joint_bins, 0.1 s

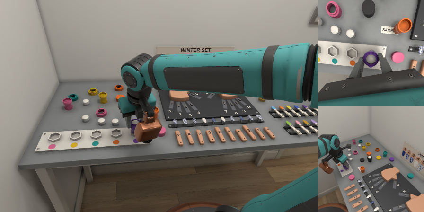R joints -57 -20 129 -7 60 -151, 305 335 62, 19 11 -97, 51 -86 0, 42. Camera -226 234 527, 81 3 -59, 8 -100 5

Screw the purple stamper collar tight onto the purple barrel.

125 131 126 123 135 169 73
